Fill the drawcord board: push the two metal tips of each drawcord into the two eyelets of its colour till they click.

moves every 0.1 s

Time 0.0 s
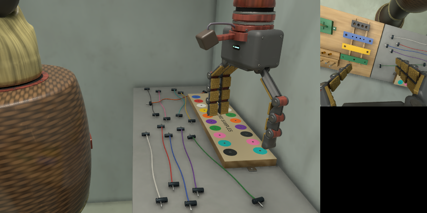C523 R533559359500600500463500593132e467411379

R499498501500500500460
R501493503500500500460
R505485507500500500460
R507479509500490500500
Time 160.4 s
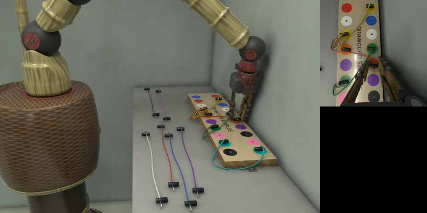C523 R573608488502596527600496508028e485482481

R498501502477501498500
R498501502483501498500
R497501501490501499500
R497502501495500499500
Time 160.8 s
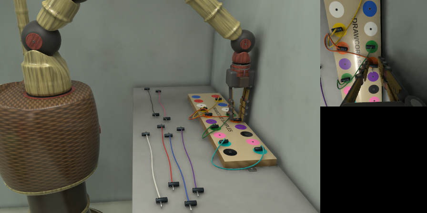C523 R573609489504600502600496508028e483479490

R496502501
R496503501
hold
hold
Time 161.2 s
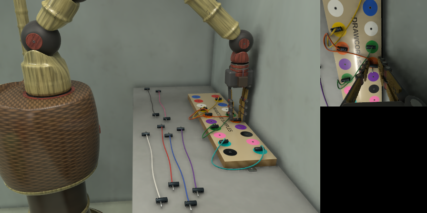C523 R573609489505600500600495508027e483479491

R497499501500500501510
R498497501500501500507
R499496501
R498496500501500500500
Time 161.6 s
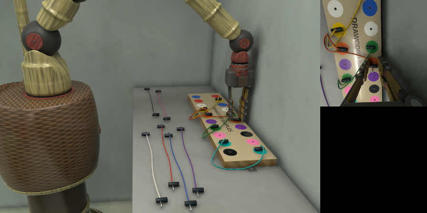C523 R573609489505600500600495507027e483479491

R498497499
R499498498
R499498498
hold
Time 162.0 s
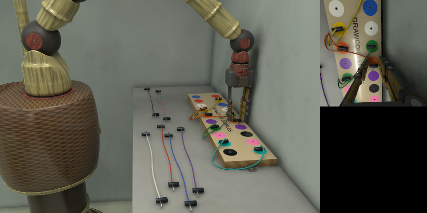C523 R573608488504600501600496508035e483479490

hold
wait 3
R499498500
R499498499500500500492
hold
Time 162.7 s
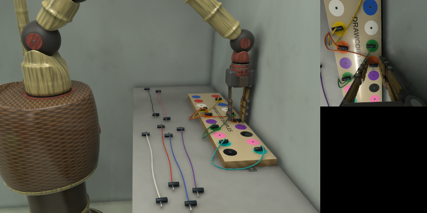C523 R573608488504600501600496508035e483479490

R498498500
hold
hold
hold
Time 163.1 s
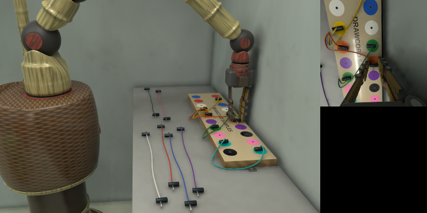C523 R572608488504600501600496508028e483478490

R499498500501500500500
R499498499507500500500
R499497498513500501500
R499497496516499501500
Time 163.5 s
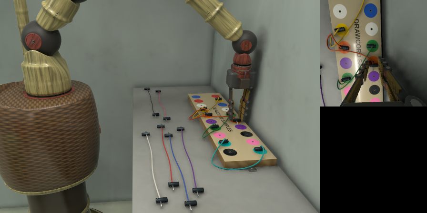C523 R572608487503599512600496507028e483479487

R499496497516499501500
R499493500512499501500
R499487503508500501500
R499481507504500500500
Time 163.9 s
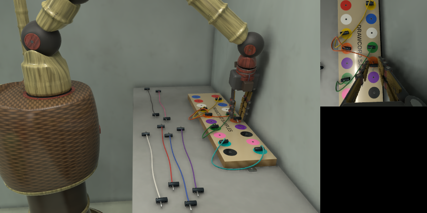C523 R572605487502596527600496508028e484480481

R497480509502500500500
R498485508
hold
hold
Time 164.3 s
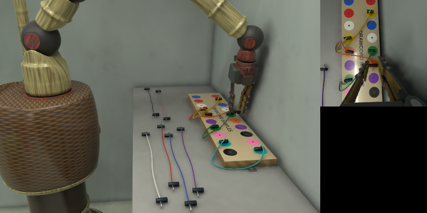C523 R572601490502596528600496508028e482478481

hold
hold
R498497501501500500500
R498496504504500500500
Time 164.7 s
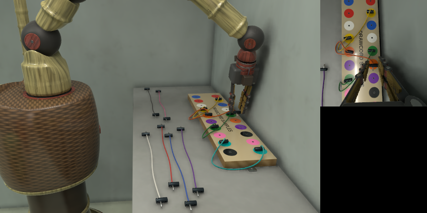C523 R572601490502596528600496508028e482478481

R498496506510500500500
R498499505522499502500
R498501501533498503500
R499503498535498503500
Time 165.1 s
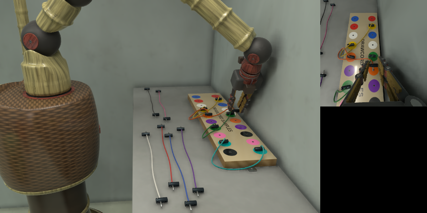C523 R572601491499582557600496508028e486485473

R500503498531499502500
R499503502521499501500
R498502504512500501500
R498500503505500500500
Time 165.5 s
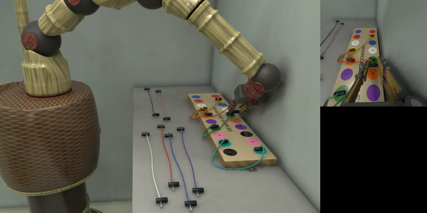C523 R572603491497565576600495508028e490498464

hold
hold
hold
R499498501
hold
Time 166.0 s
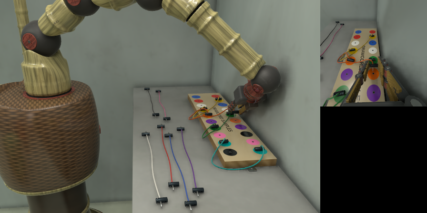C523 R572603491497564577600495508028e490499463

hold
hold
hold
R499499498
R499499495
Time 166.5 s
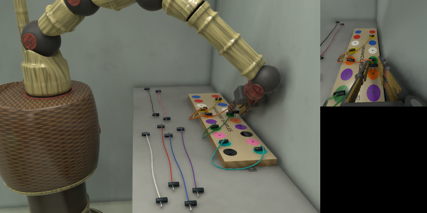C523 R572603491497564577600495508028e491499463

R499501494
R499502496
R499504499
R499504501
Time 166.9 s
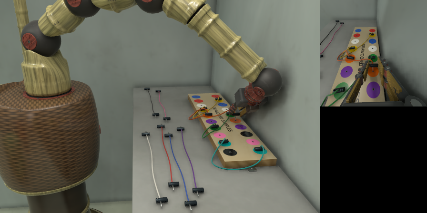C523 R572605489497564577600495508028e491501462

R498503502
R498502501
hold
hold
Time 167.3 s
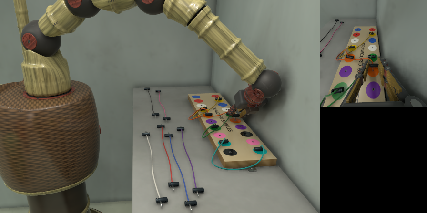C523 R572606489497564577600495508028e491502462

R498499501
hold
hold
R499499499497500500500
R499499498495500500500
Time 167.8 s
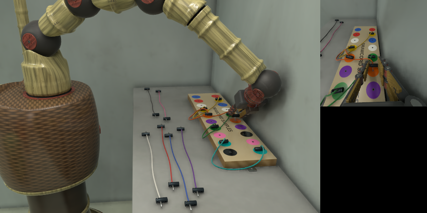C523 R572606489497565576600495508028e491502462

R499499497490500499500
R499500496487501499497
R499500497483501498500
R499500497480501498500
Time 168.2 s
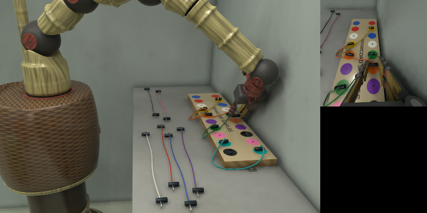C523 R573606488499576565600495508029e489495466

R499500499477501498500
R499500501476501498500
R498500503475501498500
R498501503475501498500
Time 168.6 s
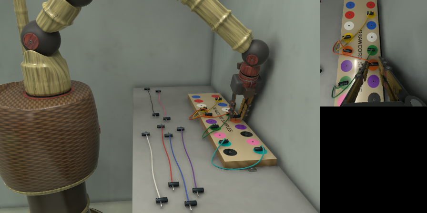C523 R573607488501593537600496508029e486484477

R498501503476501498500
R498502503478501498490
R498502502482500498500
R498503501487500498500
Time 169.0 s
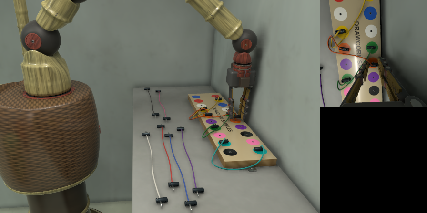C523 R573607489504600507600495508028e483478488

R498504500493500499500
R498505500497500500500
R497506500
R497507501
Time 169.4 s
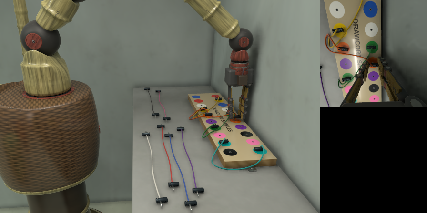C523 R572608489505600500600495508027e483478491

hold
hold
R497501501500501501510
R497500501500501501507
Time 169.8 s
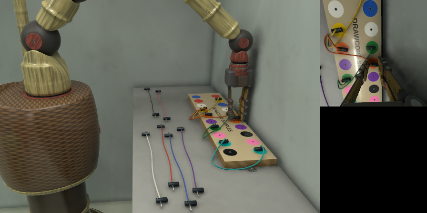C523 R573609489505600499600495508027e483478491

hold
R497498501
R498488503501500500500
R498480505
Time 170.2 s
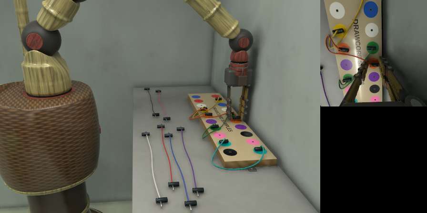C523 R572607490504600500600496508034e483478491

R498483504
hold
hold
R500499500500500500479
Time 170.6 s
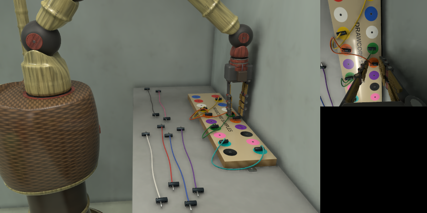C523 R572604491504600500600496508034e482476491

hold
hold
hold
hold
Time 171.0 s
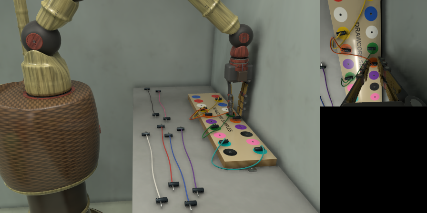C523 R572604491504600500600496508021e482476491

hold
hold
hold
R499499501
R498504501
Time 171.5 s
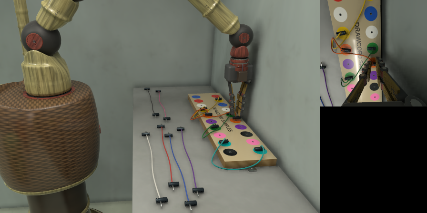C523 R572604491504600500600496508013e482476491

R497509501
R496511500
R494513500
R493516500
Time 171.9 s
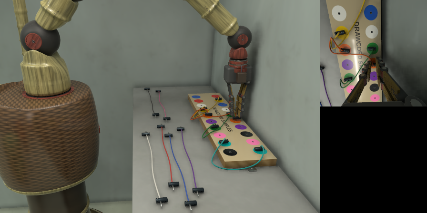C523 R572606491506600500600494508013e482477491

R492519501
R492519501
hold
hold
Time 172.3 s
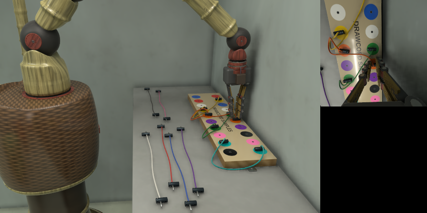C523 R572607491506600499600494508014e482477492

hold
R491518500
R490521500
R490522500
hold
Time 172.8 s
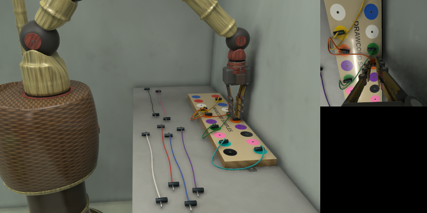C523 R572607491507600499599493508014e482477492

R490522500
hold
hold
R494511500
R498501499502500503525
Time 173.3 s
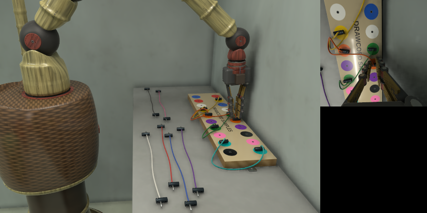C523 R572607491507600499599493508014e482477492

R498492499
R496482497
R486470488
R474463477
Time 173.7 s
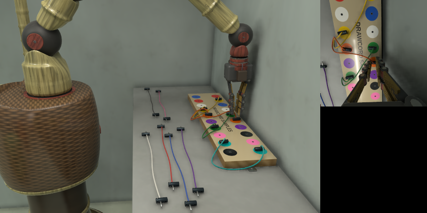C523 R570602489504600501600496508016e479473491

R464465464500501500500
R461472453500502501500
R463482445500503502500
R467488440
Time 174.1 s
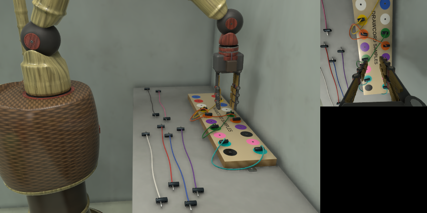C523 R556591472505600501600495506039e467461483

R470493437499503503500
R471494436499503503500
R473496435499503503500
R473498435499503503500
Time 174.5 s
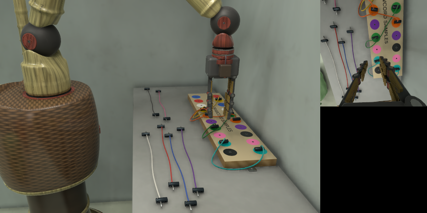C523 R544589447502600501600498502039e461458471

R475499434499503502500
R475500434499503501500
R474503435499503500500
R474506436499503500500
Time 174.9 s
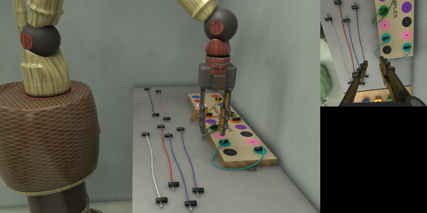C523 R534589420500600501600500498039e458459459

R475512439
R477518445499502501500
R480524458
R485525469499501500500
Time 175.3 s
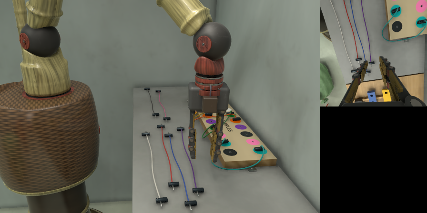C523 R525596398500600501600500495039e456464447

R490519482
R493512490
R497504496
hold
